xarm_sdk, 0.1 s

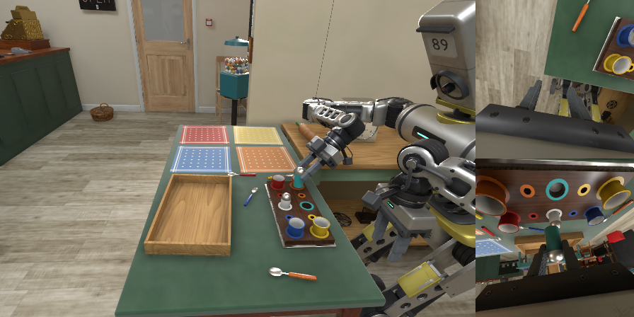R 442 -43 136, 69 17 -71, -24 97 -1, 29. L 348 255 140, 0 0 -100, 0 -100 0, 50. Base. Camera 713 629 543, -9 -88 -46, -100 8 4
right.set_servo_cartesian([441.7, -43.4, 136.2, -179.6, 45.1, -165.6])
right.set_gripper_position(226)
left.set_servo_cartesian([348.3, 255.4, 139.5, 179.9, 0.3, -0.2])
left.set_gripper_position(383)
base.move(0.0, 0.0, 0.0)

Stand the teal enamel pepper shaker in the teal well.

right.set_servo_cartesian([417.0, -29.8, 122.2, -180.3, 44.9, -165.6])
right.set_gripper_position(183)
left.set_servo_cartesian([348.3, 255.3, 139.6, 179.9, 0.3, -0.2])
base.move(0.1, 0.0, 0.0)
